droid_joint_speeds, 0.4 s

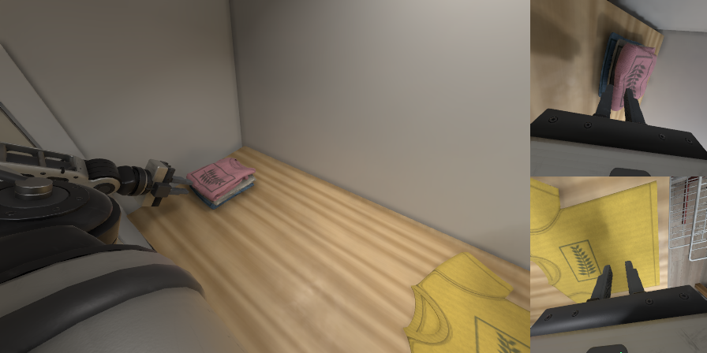R joints 100 69 -104 97 -87 85 -154, 437 -381 958, 0 0 -100, 2 -100 0, 24. L joints 59 127 -105 124 60 2 -72, 269 503 914, 75 2 -67, 67 -5 74, 20. Torso joints 420. Base. Head 40 40. Camera 105 55 1303, 59 49 -64, 64 -77 0

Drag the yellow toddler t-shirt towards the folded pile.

[0.00, 0.00, 0.00, 0.00, 0.00, 0.00, 0.00, 0.78, -1.07, 0.14, 0.86, 0.14, 0.16, 0.07, 0.37, 0.81, 0.000, 0.000, 0.000, 0.000, 0.00, 0.00]
